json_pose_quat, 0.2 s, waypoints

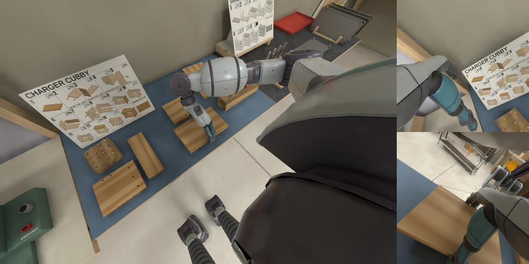R 420 -263 814, -1 1 -100, -100 1 1, 119, tips 22 -26 145, 30 140 148, 6 139 149. L 710 260 1134, 0 0 -100, -100 0 0, 119, tips 22 14 152, 30 -130 154, 6 -130 154. Base. Head -39 62. Camera 170 -40 1415, 36 -29 -89, -63 -78 0
{"right": {"position": [0.420, -0.263, 0.814], "rotation": [0.002, 0.704, -0.710, -0.005], "gripper": 0.119, "thumb": [0.022, -0.026, 0.145], "index": [0.030, 0.140, 0.148], "middle": [0.006, 0.139, 0.149]}, "left": {"position": [0.710, 0.260, 1.134], "rotation": [0.001, 0.707, -0.707, 0.000], "gripper": 0.119, "thumb": [0.022, 0.014, 0.152], "index": [0.030, -0.130, 0.154], "middle": [0.006, -0.130, 0.154]}, "base": [0.000, 0.000, 0.000], "head": [-0.676, 1.090]}

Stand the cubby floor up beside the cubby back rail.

{"right": {"position": [0.434, -0.255, 0.841], "rotation": [-0.021, 0.732, -0.680, 0.031], "thumb": [0.020, -0.009, 0.150], "index": [0.029, 0.116, 0.154], "middle": [0.006, 0.130, 0.151]}, "left": {"position": [0.710, 0.260, 1.135]}}
